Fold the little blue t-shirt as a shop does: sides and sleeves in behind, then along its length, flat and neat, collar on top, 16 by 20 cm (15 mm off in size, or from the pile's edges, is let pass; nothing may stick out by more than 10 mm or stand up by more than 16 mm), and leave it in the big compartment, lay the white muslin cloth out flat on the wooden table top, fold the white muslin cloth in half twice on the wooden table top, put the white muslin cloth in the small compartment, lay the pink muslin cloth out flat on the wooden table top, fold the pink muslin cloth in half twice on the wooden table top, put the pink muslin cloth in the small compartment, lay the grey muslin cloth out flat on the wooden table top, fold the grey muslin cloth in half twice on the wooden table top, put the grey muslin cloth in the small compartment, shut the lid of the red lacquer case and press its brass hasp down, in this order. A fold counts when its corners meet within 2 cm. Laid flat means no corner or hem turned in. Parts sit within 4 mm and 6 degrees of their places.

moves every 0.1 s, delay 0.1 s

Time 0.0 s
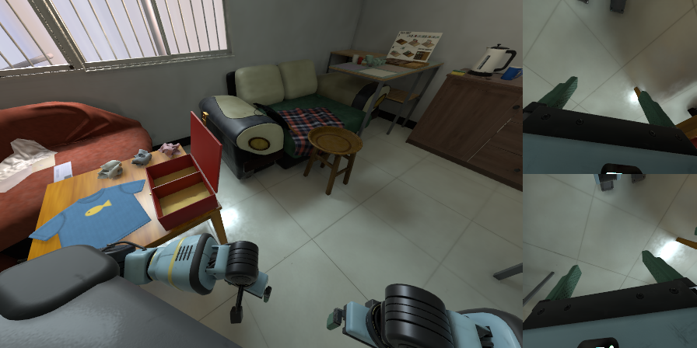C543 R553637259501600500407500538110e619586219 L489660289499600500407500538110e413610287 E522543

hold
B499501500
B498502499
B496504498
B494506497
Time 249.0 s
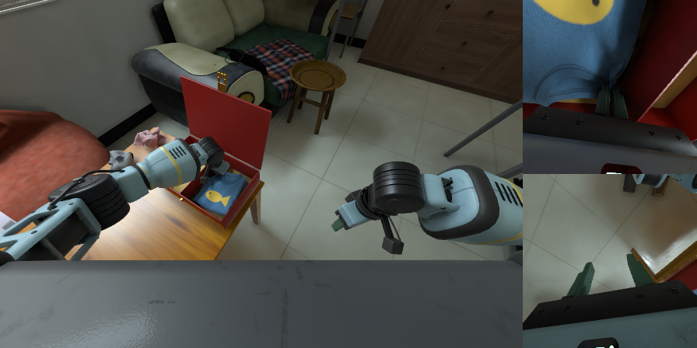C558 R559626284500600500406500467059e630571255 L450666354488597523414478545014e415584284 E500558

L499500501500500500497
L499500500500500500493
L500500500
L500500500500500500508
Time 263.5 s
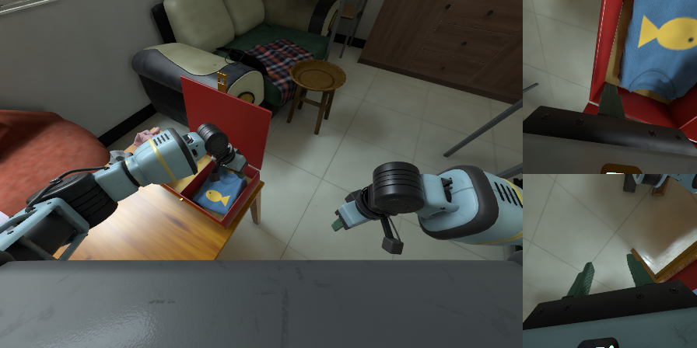C558 R559626284500600500406500467059e630571255 L481645336529596501417524550000e409582283 E500558

hold
L498505503502500502500
L496511506503500504500
L494517508504500506500
L492522510505499508500
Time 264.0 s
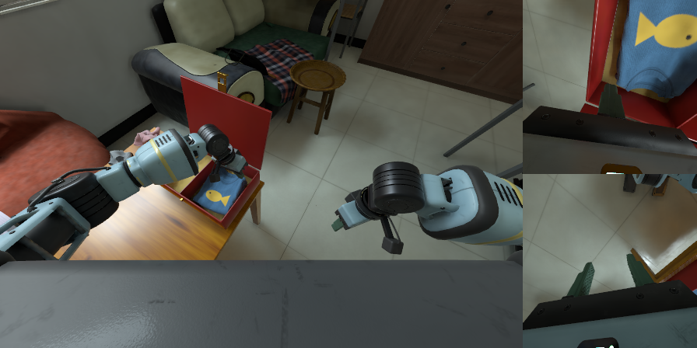C558 R559626284500600500406500467059e630571255 L480648338525597504416519551000e411583284 E500558

L493523509505499508500
L495521508504499507500
L498518506503500504500
L499517504
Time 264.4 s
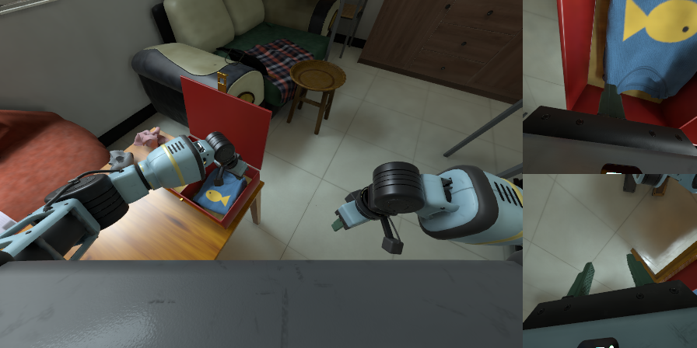C558 R559626284501600500406500467059e630571255 L477658341514598510414507551000e416585284 E500558

L500515503
L500511502e505501501
L502508500
L503507499
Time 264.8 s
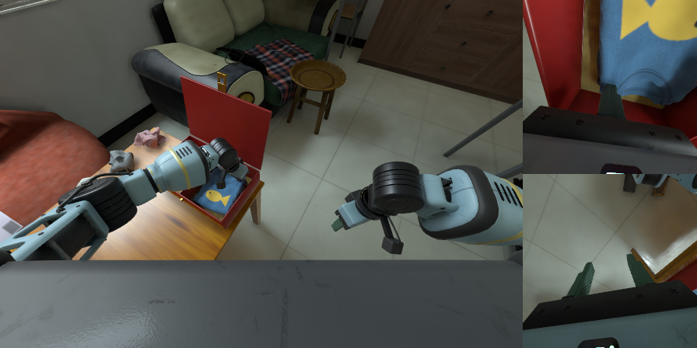C558 R559626284500600500406500467059e630571255 L477663343514598511414506551000e418587284 E500558

L504507497
L503505498
L501504499
L500503500
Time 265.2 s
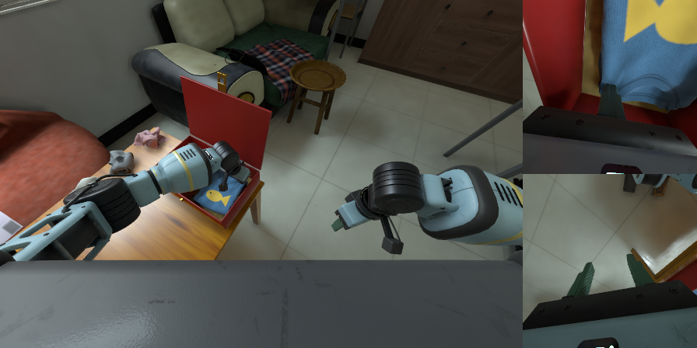C558 R559626284500600500406500467059e630571255 L478666342514598511414506551000e419588283 E500558

hold
hold
L501498500
L500495500
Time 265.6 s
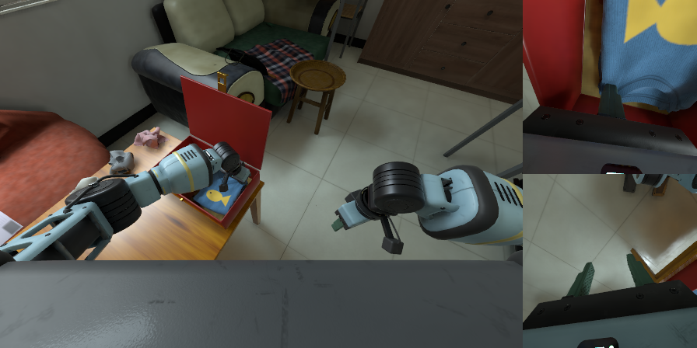C558 R559626284500600500406500467059e630571255 L479666342514598511414506551000e420588283 E500558

L500491500
L499487499
L500482498
L500479497499500499500
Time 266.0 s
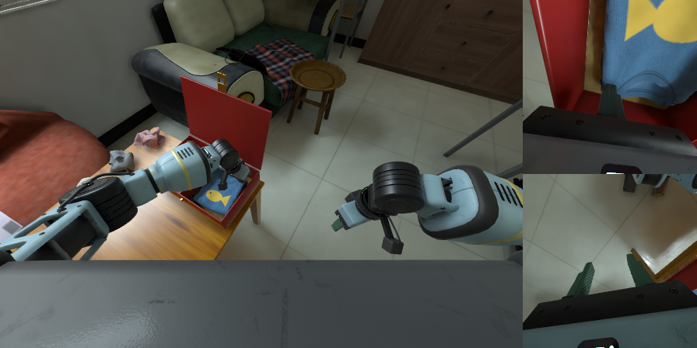C558 R559626284500600500406500467059e630571255 L478661341514598511414506551000e417586284 E500558

L500476494498500498500
L501474490498500497500
L502472488498500497500e484490501
L502471487498500498500
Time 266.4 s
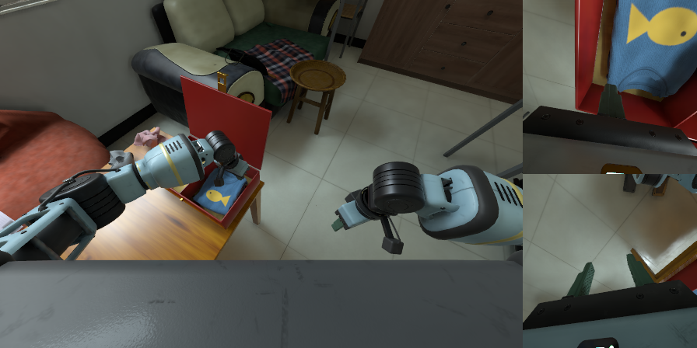C558 R559626284500600500406500467059e630571255 L479649337518598509415511551000e411582284 E500558

L502476489498500498500
L501484492
L501492496
L501497499
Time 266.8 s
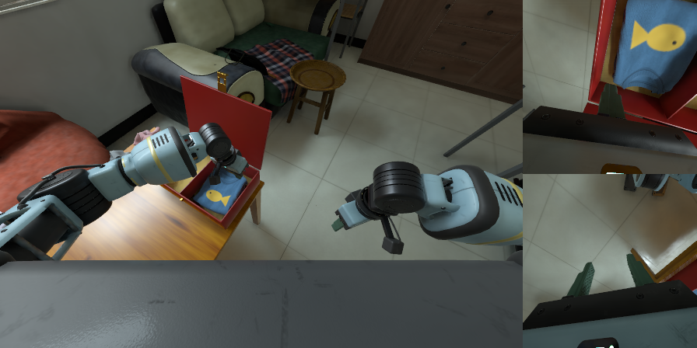C558 R559626284500600500406500467059e630571255 L479641334519598507415513551000e407580284 E500558

hold
hold
hold
B496501498
B489502494
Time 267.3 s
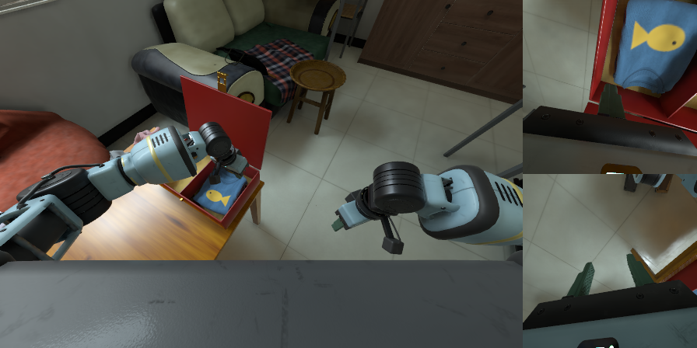C558 R559626284500600500406500467059e630571254 L480641334519598507415513551000e407580284 E500558

B481504489
B473506484
B466508480
B459509477
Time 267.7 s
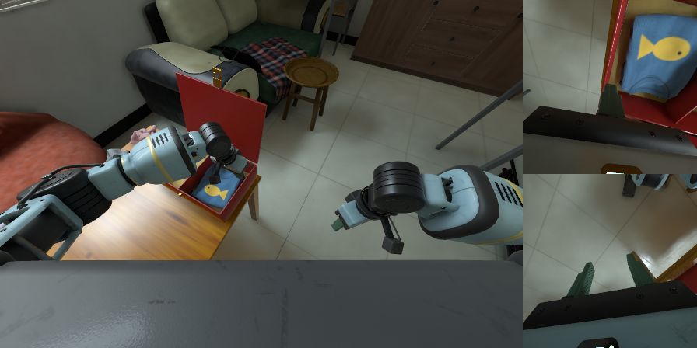C558 R559626284500600500406500467059e630571255 L480641334519598507415513551000e407580284 E500558

B453510473
B448512470
B443514467
B439515465
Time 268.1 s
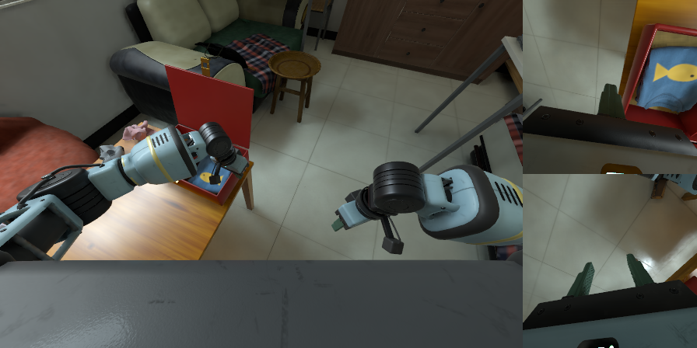C558 R559626284500600500406500467059e630571255 L479641334519598507415513551000e407580284 E500558

B436515463
B434516462
B433516461
L499500500 B432517460
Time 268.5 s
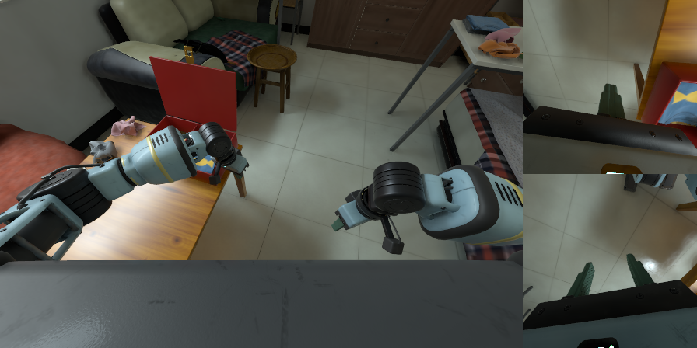C558 R559626284500600500406500467059e630571255 L480641334519598507415513551000e407580284 E500558

B433517461
B434516462
B436515463
B439514464
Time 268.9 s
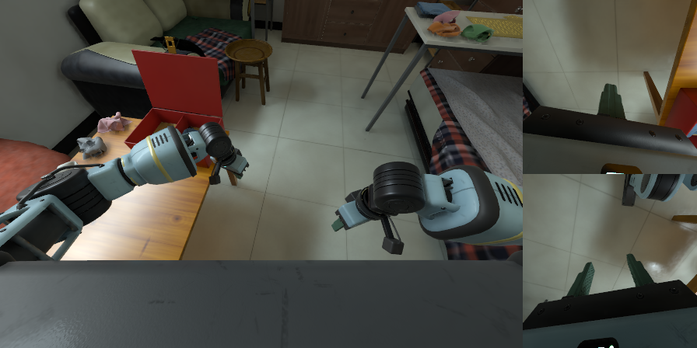C558 R559626284500600500406500467059e630571255 L479641334519598507415513551000e407580284 E500558

B443514466
B447513469
B452511473
B459509477
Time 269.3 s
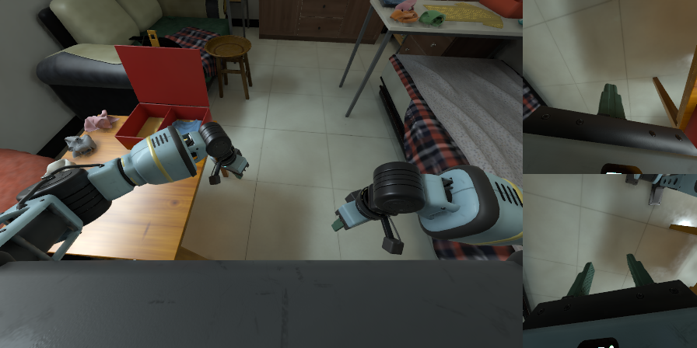C558 R559626284500600500406501467059e631571255 L480641334519598507415513551000e407580284 E500558

B466507480
B472506484
B480504488
B487503492
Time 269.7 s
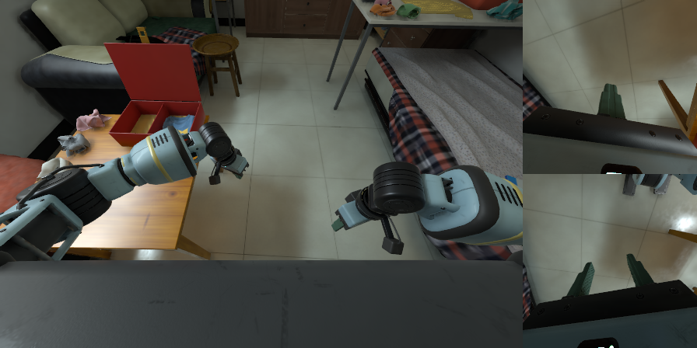C558 R559626284500600500406501467059e631571255 L480641334519598507415513551000e407580285 E500558

hold
B500502500
B501504501
B500506500
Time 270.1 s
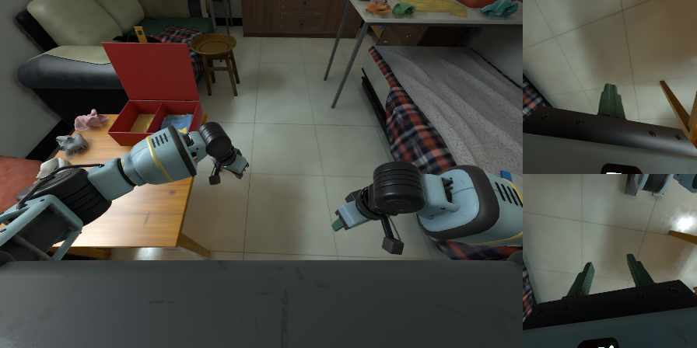C558 R559626284500600500406500467059e630571255 L479641334519598507415513551000e407580284 E500558

B500509500
B500512500
B500515500
B500517500
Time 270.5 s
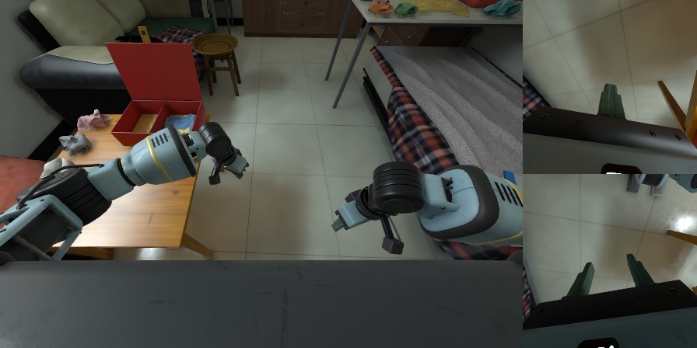C558 R559626284500600500406500467059e630571255 L479641334519598507415513551000e407580284 E500558

B501520500
B501522500
B501524500
B501527500
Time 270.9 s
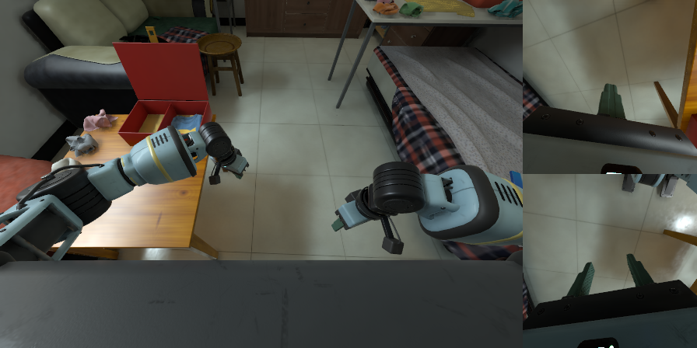C558 R559626284500600500406500467059e630571255 L479641334519598507415513551000e407580284 E500558

B501529500
B501530500
B501532500
B501534500
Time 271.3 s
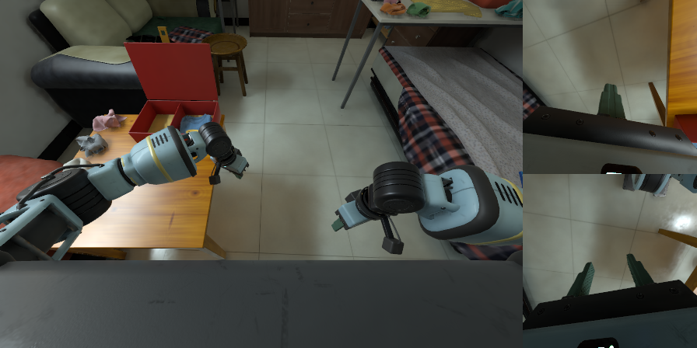C558 R559626284500600500406500467059e630571255 L479641334519598507415513551000e407580284 E500558

B501534501
B501536501
B502537500
B502538500
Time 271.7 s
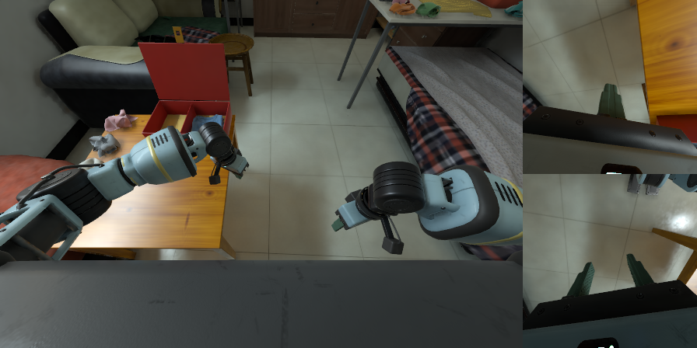C558 R559626284500600500406500467059e630571255 L479641334519598507415513551000e407580284 E500558

B502538500
B501539500
B501539500
B501540500
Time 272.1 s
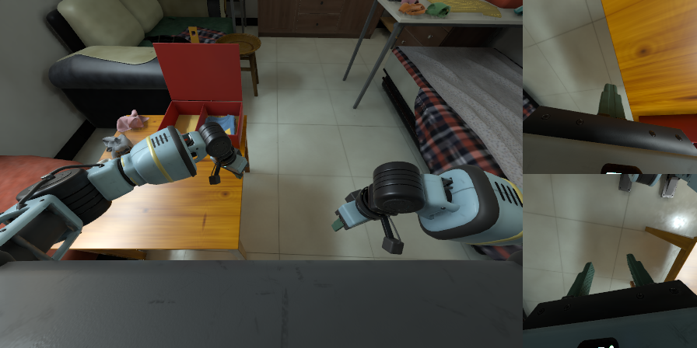C558 R559626284500600500406500467059e630571255 L479641334519598507415513551000e407580284 E500558

B502539500
B502539501
B502539501
B501538500
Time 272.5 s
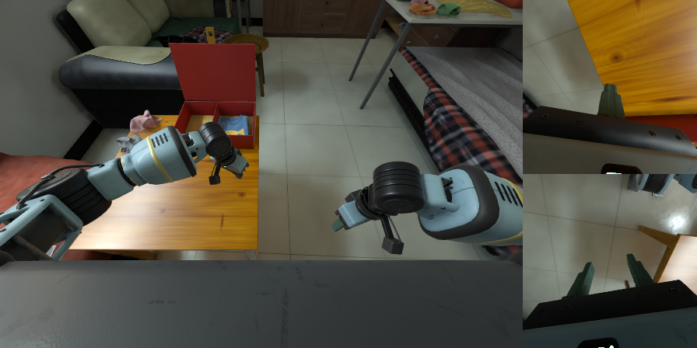C558 R559626284500600500406500467059e630571255 L479641334519598507415513551000e407580284 E500558

B501537500
B501536500
B501534500
B501533500
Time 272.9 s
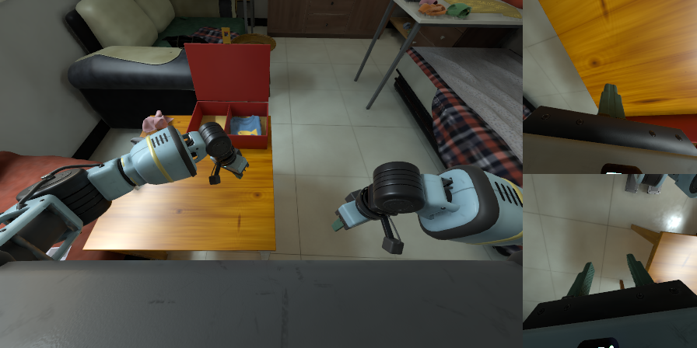C558 R559626284501600500406501467059e631571255 L480641334519598507415513551000e407580284 E500558

B502532500
B502530500
B501528500
B501526501
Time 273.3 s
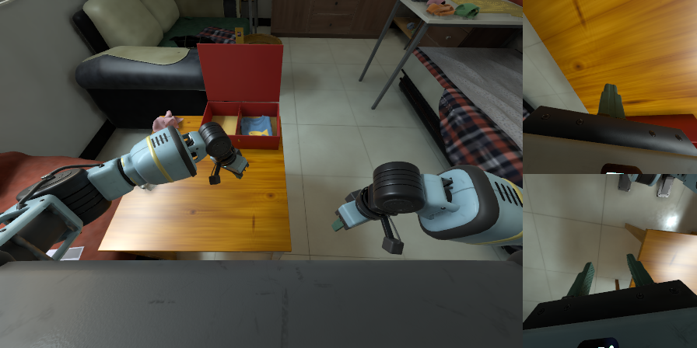C558 R559626284501600500406501467059e631571255 L480641334519598507415513551000e407580284 E500558

B501524501
B501521500
B500519500
B500517500
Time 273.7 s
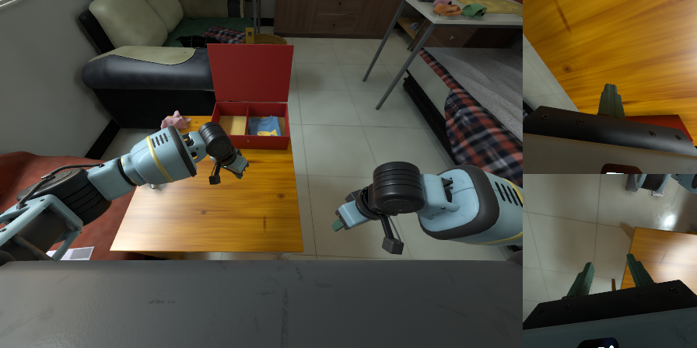C558 R559626284501600500406500467059e630571255 L480641334519598507415513551000e407580284 E500558

B501514500
B501512500
B500509500
B500506500
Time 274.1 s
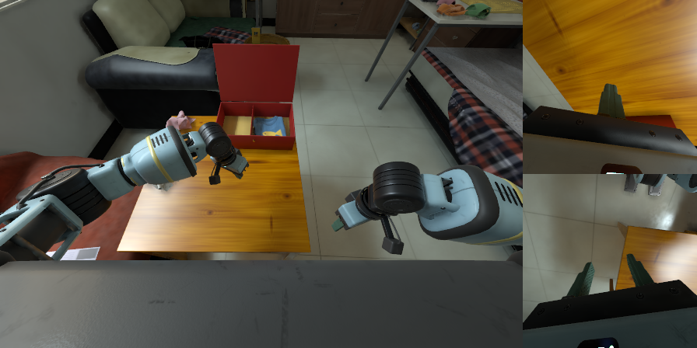C558 R559626284501600500406501467059e630571255 L480641334519598507415513551000e407580284 E500558

B500504500
hold
hold
B500501500
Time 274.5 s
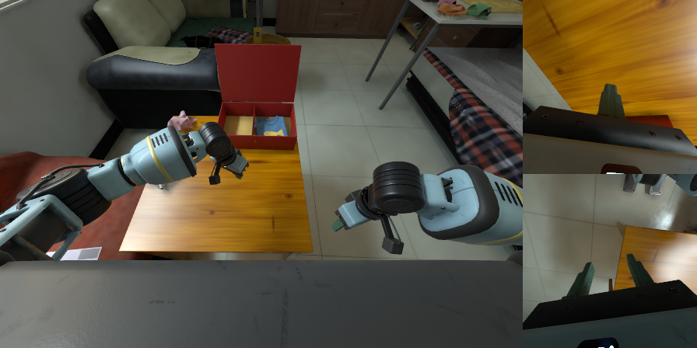C558 R559626284501600500406501467059e630571255 L480641334519598507415513551000e407580284 E500558

B500503500
B500504500
B500504500
B500505500
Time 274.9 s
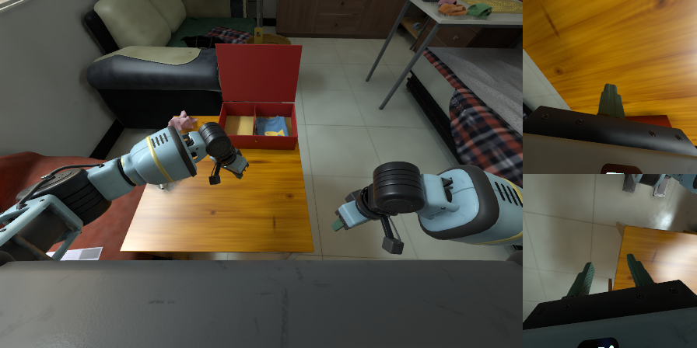C558 R559626284501600500406501467059e631571255 L480641334519598507415513551000e407580284 E500558

B501506500
B501507500
B500508500
B500508500
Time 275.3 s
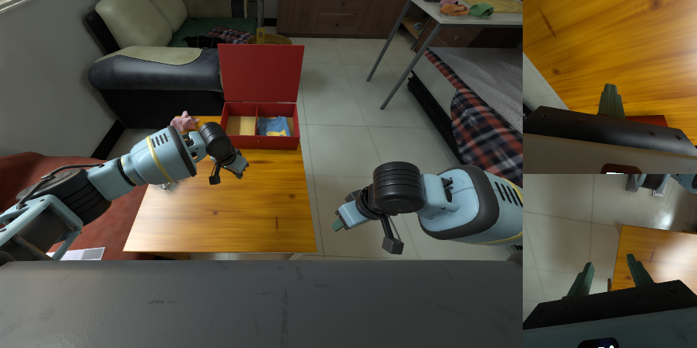C558 R559626284500600500406500467059e630571255 L479641334519598507415513551000e407580284 E500558

B500508500
B500509500
B501510500
B501510500
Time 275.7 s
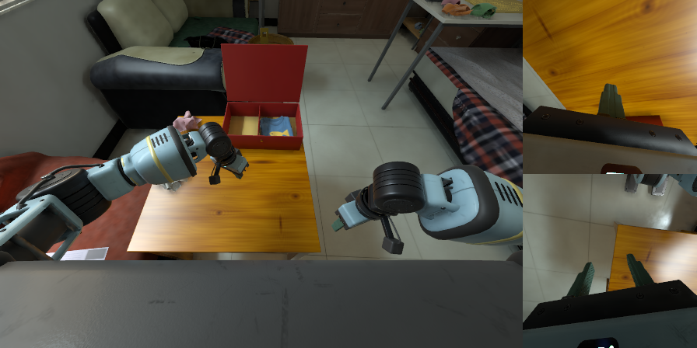C558 R559626284500600500406500467059e630571255 L479641334519598507415513551000e407580284 E500558

B500510500
B500510500
B500511500
B501511500
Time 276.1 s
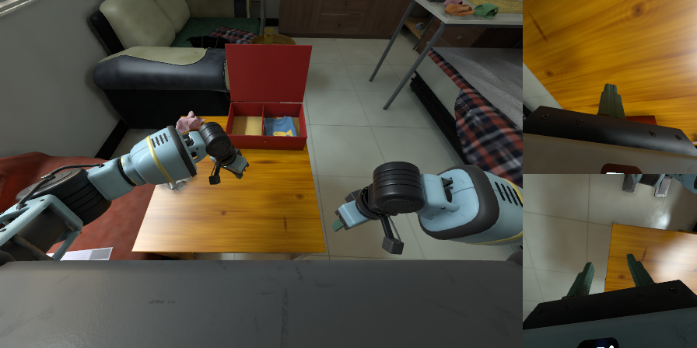C558 R559626284500600500406500467059e630571255 L479641334519598507415513551000e407580284 E500558

B501511500
B500510500
B500510500
B500510500
